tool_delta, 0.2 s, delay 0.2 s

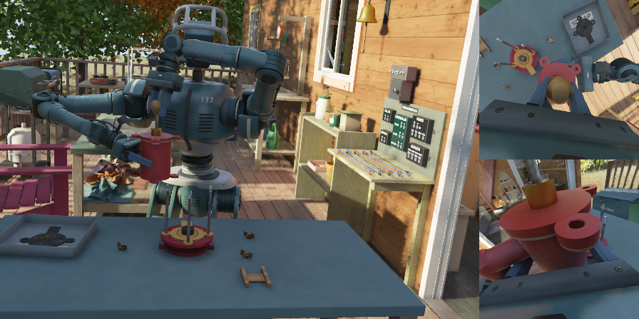R -233 368 1416, 92 28 -26, -27 0 -96, 94. L -234 220 1416, -18 95 -25, -80 0 60, 38. Base. Camera 587, 2 24 97, 100 -7 0

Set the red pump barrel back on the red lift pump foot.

R566516505500501500490 L526472440501501500490 B500500500
